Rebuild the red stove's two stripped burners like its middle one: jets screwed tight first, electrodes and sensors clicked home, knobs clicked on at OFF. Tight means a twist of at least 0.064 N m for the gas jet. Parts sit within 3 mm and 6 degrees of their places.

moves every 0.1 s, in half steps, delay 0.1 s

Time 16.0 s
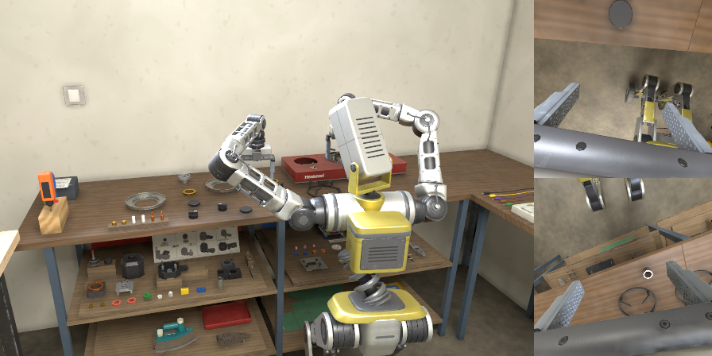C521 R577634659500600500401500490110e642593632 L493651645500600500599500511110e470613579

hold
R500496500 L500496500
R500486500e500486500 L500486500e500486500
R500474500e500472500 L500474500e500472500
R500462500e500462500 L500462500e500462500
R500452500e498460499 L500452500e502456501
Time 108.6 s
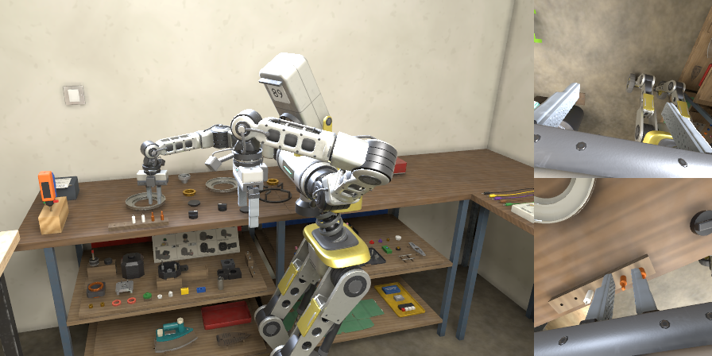C521 R392679649500600500600500505024e456620681 L490614489500600500475500597110e559577477

R463510462501484503500
R481506482501492503500
hold
hold
hold
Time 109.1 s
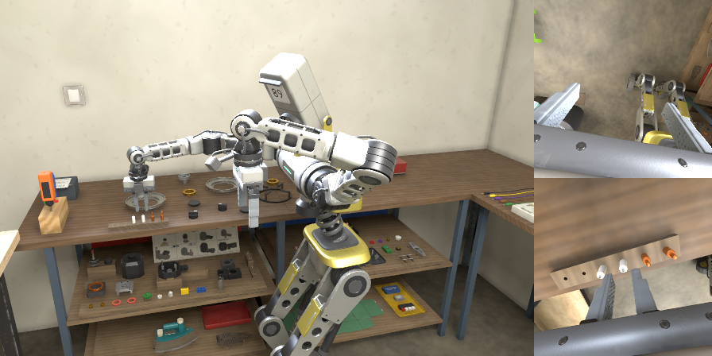C521 R383681640500600500598500519024e450621667 L490614489500600500475500597110e559577477

hold
R499526502
R501550503
R502552501
R500538500
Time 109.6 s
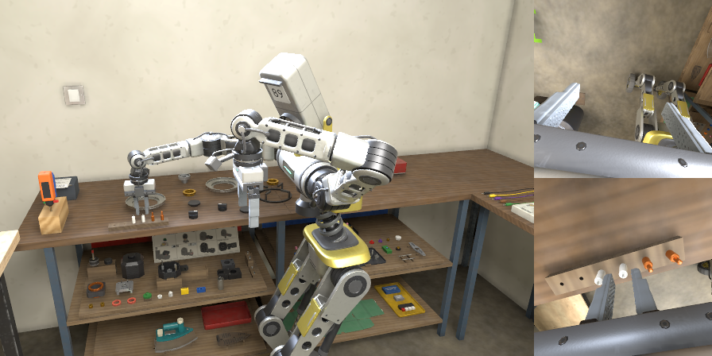C521 R383686641500600500598500518024e450624667 L490614489500600500475500597110e559577477

R498520499
hold
R500500500
R502500501500500500477
hold
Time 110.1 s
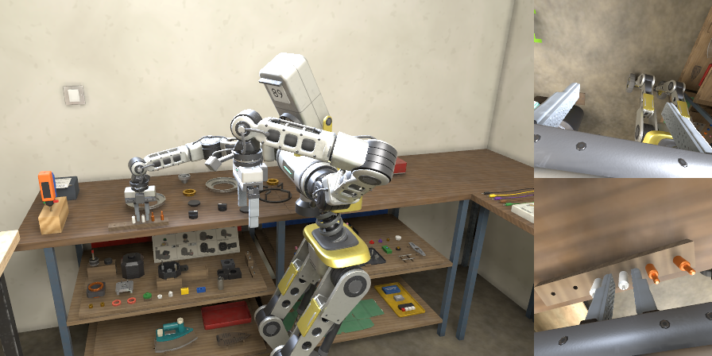C521 R383691641500600500598500518024e450626666 L490614489500600500475500597110e559577477

hold
hold
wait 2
R500480500
R500458500
R500442500
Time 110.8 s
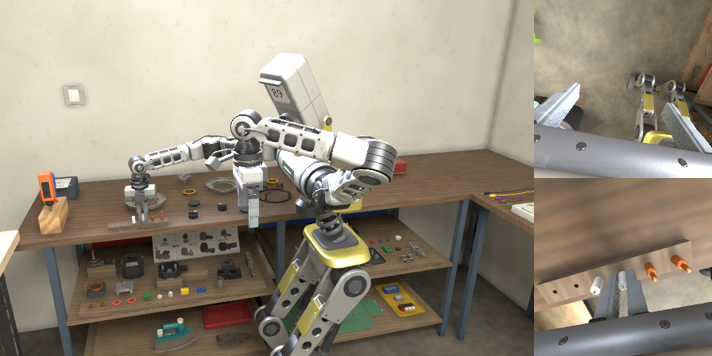C521 R383689641500600500598500518011e450626667 L490614489500600500475500597110e559577477

R498440499
R500444500
R500452500
R500472500
hold
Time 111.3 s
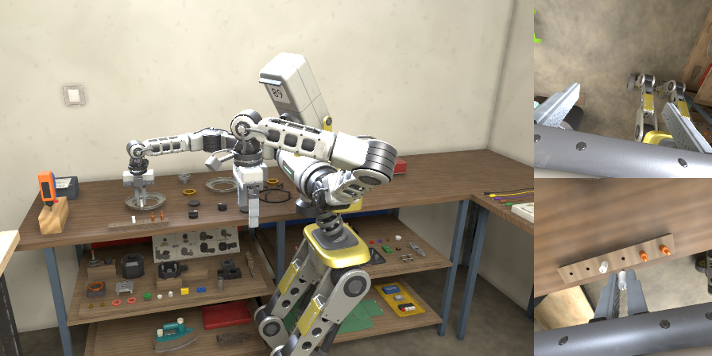C521 R383674641500600500598500518011e450619668 L490614489500600500475500597110e559577477

R500500500
hold
B499500500
B495500500
B488500500
B479500500
B470500500
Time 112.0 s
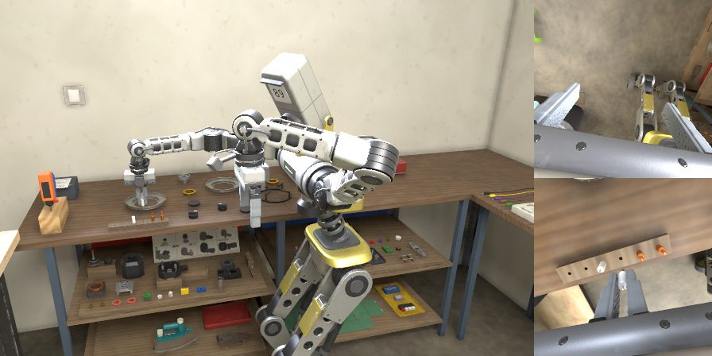C521 R385674641500600500598500518011e452619668 L492615490500600500475500597110e561577477

B462500500
B455500500
B448500500
B443500500
B438500500
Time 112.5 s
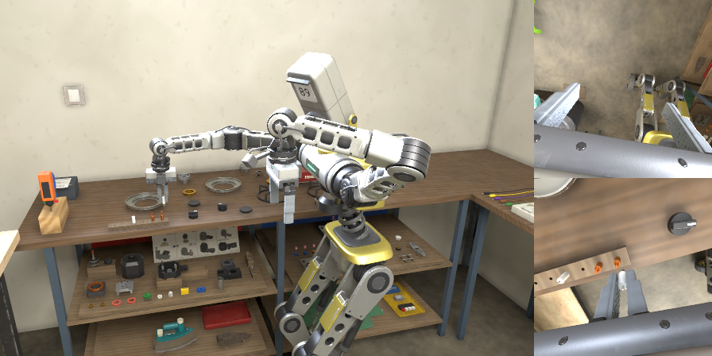C521 R406674647500600500598500518011e473619674 L513615495500600500475500597110e582577483

B435500500
B432500500
B431500500
B430500500
B431500500
